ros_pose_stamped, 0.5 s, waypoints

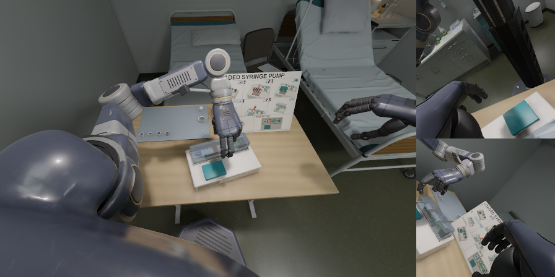R 504 -200 1186, 12 32 -94, 32 88 34, 47, tips 15 16 124, 21 78 126, 4 77 125, -13 78 122, -28 80 109. L 367 117 1086, -1 -1 -100, 73 68 -1, 85, tips 15 3 124, 24 -97 125, 6 -97 126, -10 -40 66, -21 -40 59. Base. Head 26 54. Camera 99 32 1495, 52 26 -81, 44 -90 0
right_pose: {position: {x: 0.5039, y: -0.2004, z: 1.1858}, orientation: {x: 0.173, y: 0.970, z: 0.170, w: 0.030}}
right_gripper: {position: 0.0467}
right_thumb: {thumb_x: 0.0147, thumb_y: 0.0157, thumb_z: 0.1243}
right_index: {index_x: 0.0212, index_y: 0.0775, index_z: 0.1257}
right_middle: {middle_x: 0.0038, middle_y: 0.0773, middle_z: 0.1250}
right_ring: {ring_x: -0.0125, ring_y: 0.0781, ring_z: 0.1216}
right_little: {little_x: -0.0277, little_y: 0.0797, little_z: 0.1093}
left_pose: {position: {x: 0.3674, y: 0.1172, z: 1.0862}, orientation: {x: -0.401, y: -0.916, z: 0.004, w: 0.002}}
left_gripper: {position: 0.0849}
left_thumb: {thumb_x: 0.0153, thumb_y: 0.0030, thumb_z: 0.1245}
left_index: {index_x: 0.0237, index_y: -0.0969, index_z: 0.1254}
left_middle: {middle_x: 0.0059, middle_y: -0.0971, middle_z: 0.1257}
left_ring: {ring_x: -0.0096, ring_y: -0.0404, ring_z: 0.0659}
left_little: {little_x: -0.0210, little_y: -0.0396, little_z: 0.0593}
base: {forward: 0.0000, left: 0.0000, turn_left: 0.000}
head: {pan: 0.458, tilt: 0.944}

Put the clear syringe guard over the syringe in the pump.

right_pose: {position: {x: 0.5046, y: -0.2004, z: 1.1854}, orientation: {x: 0.173, y: 0.970, z: 0.169, w: 0.030}}
right_gripper: {position: 0.0470}
right_thumb: {thumb_x: 0.0148, thumb_y: 0.0155, thumb_z: 0.1243}
right_index: {index_x: 0.0213, index_y: 0.0776, index_z: 0.1257}
right_ring: {ring_x: -0.0125, ring_y: 0.0782, ring_z: 0.1216}
right_little: {little_x: -0.0276, little_y: 0.0790, little_z: 0.1093}
left_pose: {position: {x: 0.3623, y: 0.1158, z: 1.0938}, orientation: {x: -0.400, y: -0.916, z: 0.003, w: 0.002}}
left_gripper: {position: 0.0855}
left_thumb: {thumb_x: 0.0150, thumb_y: 0.0039, thumb_z: 0.1245}
left_index: {index_x: 0.0236, index_y: -0.0962, index_z: 0.1252}
left_middle: {middle_x: 0.0058, middle_y: -0.0973, middle_z: 0.1257}
left_ring: {ring_x: -0.0096, ring_y: -0.0404, ring_z: 0.0660}
left_little: {little_x: -0.0207, little_y: -0.0396, little_z: 0.0593}
base: {forward: -0.0005, left: 0.0004, turn_left: 0.000}
